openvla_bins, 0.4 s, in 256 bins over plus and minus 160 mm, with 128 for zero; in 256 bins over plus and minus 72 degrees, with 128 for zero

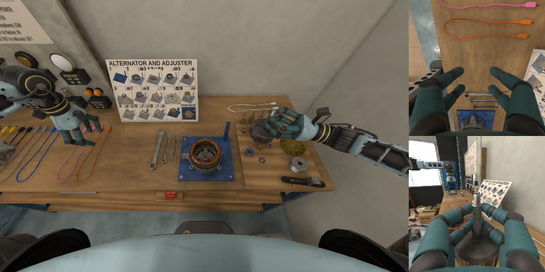R 222 -55 476, -94 -29 20, 35 -76 54, 10, tips 18 -13 129, 19 13 130, -19 13 130, -19 -12 130. L -415 0 516, 0 58 82, -1 -82 58, 44, tips 19 30 131, 19 -30 131, -19 -30 131, -19 30 131. Base. Head 0 54. Camera 579, 0 -58 -82

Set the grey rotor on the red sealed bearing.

60 146 115 128 119 116 0 128 128 128 128 128 128 128 128 128 128 128 128 128 128 128 128 128 128 99 128 128 128 128 128 128 128 128 128 128 128 128 128 128 128 128 128
